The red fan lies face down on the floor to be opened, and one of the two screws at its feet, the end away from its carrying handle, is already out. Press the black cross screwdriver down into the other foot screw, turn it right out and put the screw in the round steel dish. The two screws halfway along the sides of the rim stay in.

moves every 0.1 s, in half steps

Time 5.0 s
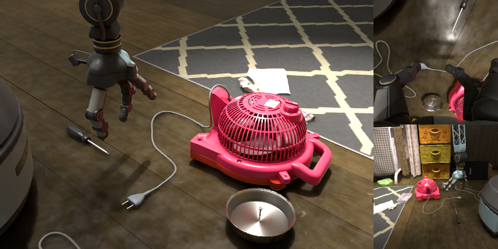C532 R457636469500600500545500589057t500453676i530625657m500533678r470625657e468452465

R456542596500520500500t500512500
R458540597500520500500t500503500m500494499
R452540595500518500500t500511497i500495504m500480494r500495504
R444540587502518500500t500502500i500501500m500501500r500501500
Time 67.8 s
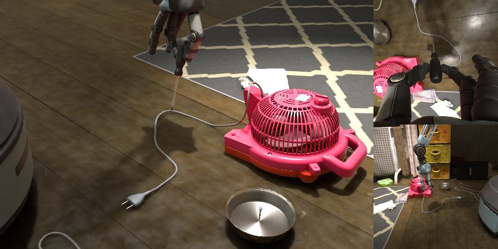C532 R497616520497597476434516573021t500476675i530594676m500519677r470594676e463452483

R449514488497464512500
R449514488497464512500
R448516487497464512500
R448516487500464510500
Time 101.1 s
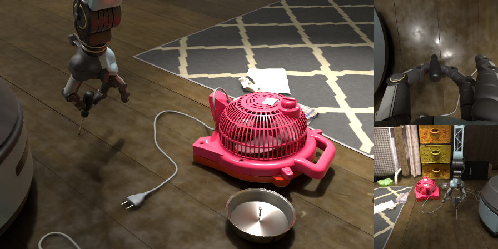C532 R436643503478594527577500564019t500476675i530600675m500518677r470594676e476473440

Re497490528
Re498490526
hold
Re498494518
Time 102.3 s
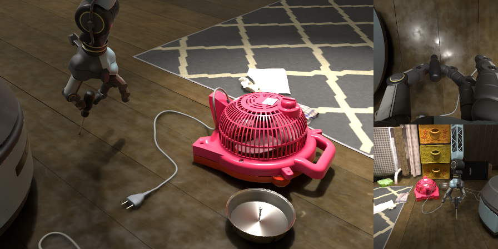C532 R436643503478594526577500564019t500476675i530600675m500518677r470594676e475469451

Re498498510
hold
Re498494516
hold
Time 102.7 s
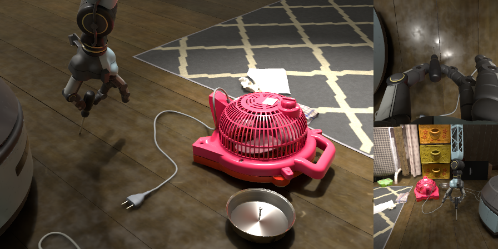C532 R436643503478594526577500564019t500475675i530600675m500518677r470594676e474468453

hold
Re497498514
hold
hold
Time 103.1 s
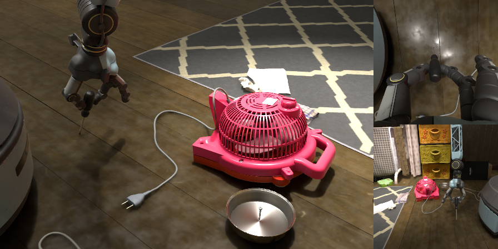C532 R436643503478594526577500564019t500476675i530600675m500518677r470594676e474468454

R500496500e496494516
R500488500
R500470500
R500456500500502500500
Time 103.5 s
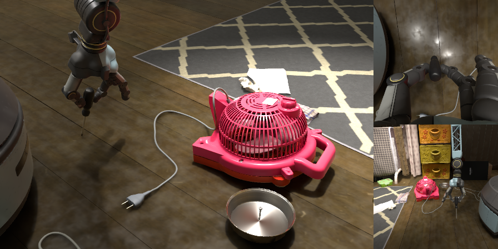C532 R436641503478594526577500564019t500475675i530600675m500518677r470594676e473464456

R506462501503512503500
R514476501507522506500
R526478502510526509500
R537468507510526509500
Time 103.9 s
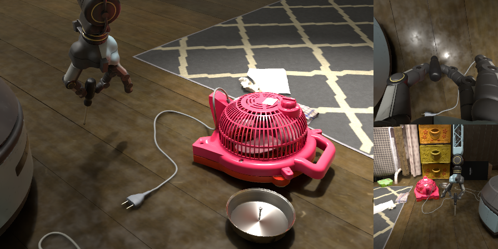C532 R439633504479592533584500554019t500475675i530600675m500518677r470594676e474461444

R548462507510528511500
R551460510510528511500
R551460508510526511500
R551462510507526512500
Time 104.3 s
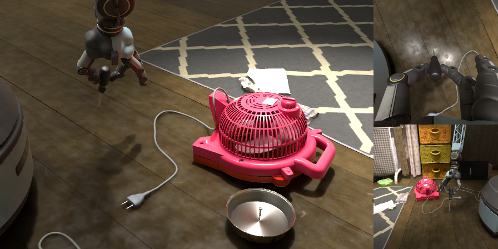C532 R449625506480588542593504536019t500475675i530600675m500518677r470594676e473460426

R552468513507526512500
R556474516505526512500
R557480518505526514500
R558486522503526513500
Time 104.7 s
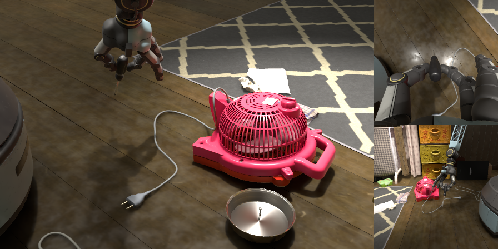C532 R461619510480585549598512518019t500475675i530600675m500518677r470594676e472460416

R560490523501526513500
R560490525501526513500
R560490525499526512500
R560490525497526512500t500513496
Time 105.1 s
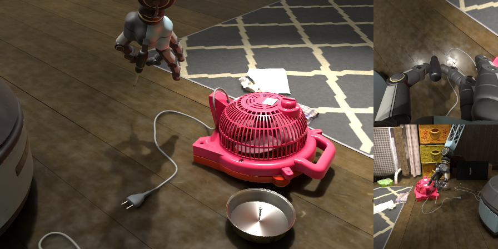C532 R474617515482583552598522499019t500475675i530600675m500518677r470594676e473462417

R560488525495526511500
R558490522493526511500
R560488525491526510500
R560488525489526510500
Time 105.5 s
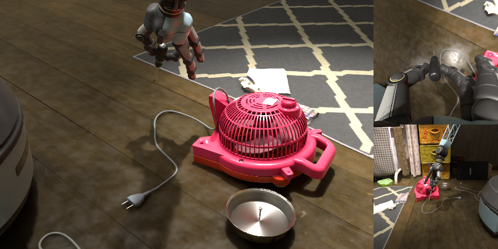C532 R486615520484584551593530480019t500475675i530600675m500517677r470594676e473459426

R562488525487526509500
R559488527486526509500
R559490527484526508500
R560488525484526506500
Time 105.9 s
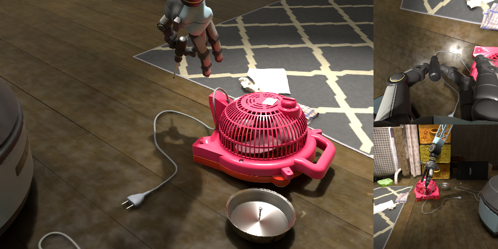C532 R499613525487588545585533460019t500475675i530600675m500517677r470594676e472454443

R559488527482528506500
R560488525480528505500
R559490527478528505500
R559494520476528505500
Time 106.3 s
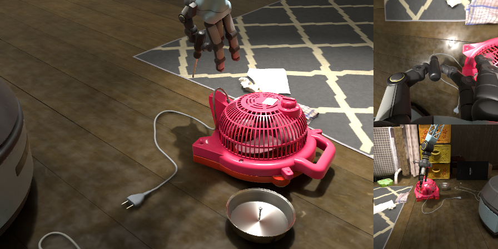C532 R511611530490593535573531439019t500475675i530600675m500517677r470594676e468450464

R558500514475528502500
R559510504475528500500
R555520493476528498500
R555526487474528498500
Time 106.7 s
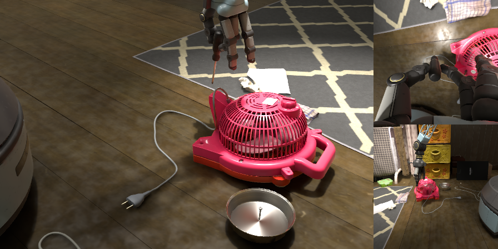C532 R524613531495598520558520421019t500475675i530600675m500517677r470594676e463455484

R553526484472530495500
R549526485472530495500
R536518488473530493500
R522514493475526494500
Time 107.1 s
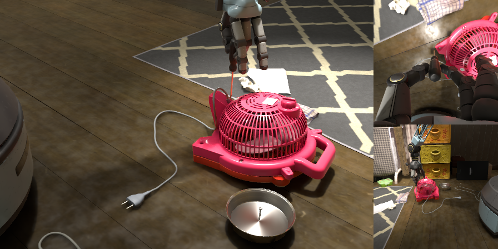C532 R534618528499600502539502408019t500475675i530600675m500517677r470594676e457466500

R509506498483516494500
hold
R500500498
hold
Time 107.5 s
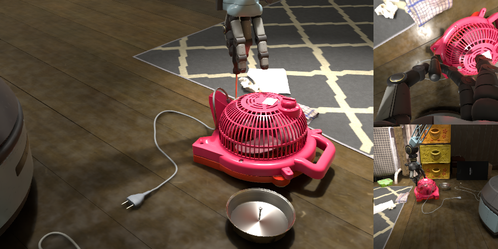C532 R535618528502600494533494406019t500475675i530600675m500517677r470594676e454469506

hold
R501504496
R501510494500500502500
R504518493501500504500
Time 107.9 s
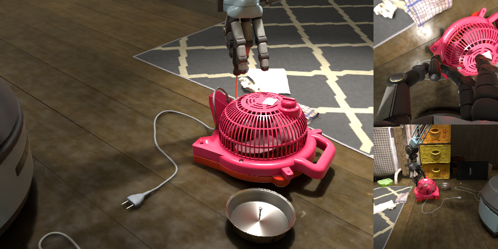C532 R535619527502600494533494406019t500475675i530600675m500517677r470594676e455470505

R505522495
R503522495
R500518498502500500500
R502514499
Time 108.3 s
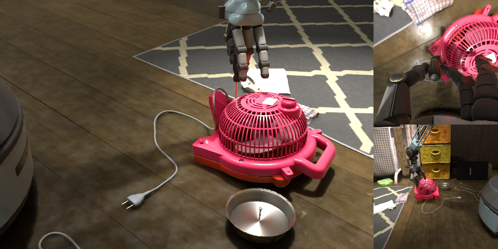C532 R536624526500600495533495406019t500475675i530600675m500517677r470594676e456475504

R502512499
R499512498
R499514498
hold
